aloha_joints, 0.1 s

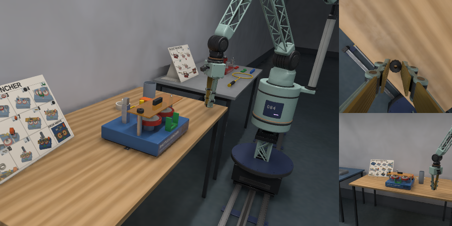R joints 29 38 113 0 30 -160, 644 -339 81, 0 0 -100, -76 -66 0, 28. Torso joints 39. Base. Camera 2121 60 570, -86 -37 -36, -43 90 9
[0.505, 0.655, 1.973, 0.002, 0.515, -2.792, 0.16, 0.039, 0.000, 0.000, 0.000]

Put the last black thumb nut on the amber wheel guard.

[0.497, 0.670, 1.829, 0.002, 0.644, -2.815, 0.00, 0.039, 0.000, 0.000, 0.000]
